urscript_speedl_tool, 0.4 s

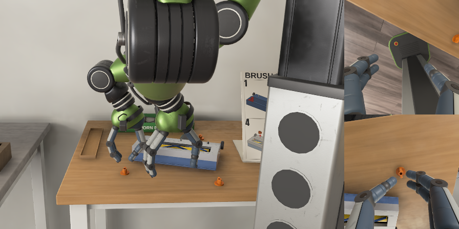R -120 419 960, -7 100 -1, -100 -7 -4, 18, tips 0 -18 145, 12 17 147, -12 17 147. L 13 363 786, -1 100 -1, 90 1 43, 92, tips 0 55 146, 12 -54 147, -12 -54 147. Base. Camera 474, 1 29 96, 100 -3 0

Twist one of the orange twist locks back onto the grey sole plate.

speedl(in_tool([0.002, -0.003, 0.018, 0.00, 0.00, 0.00]), a=5) # right
rq_move(219) # right
set_thumb([0.000, 0.000, 0.000]) # right
set_index([0.000, 0.000, 0.000]) # right
set_middle([0.000, 0.000, 0.000]) # right
speedl(in_tool([-0.001, 0.001, 0.000, 0.00, 0.00, 0.00]), a=5) # left
rq_move(68) # left
set_thumb([0.000, 0.000, 0.000]) # left
set_index([0.000, 0.000, 0.000]) # left
set_middle([0.000, 0.000, 0.000]) # left
set_base([0.000, 0.000, 0.000])
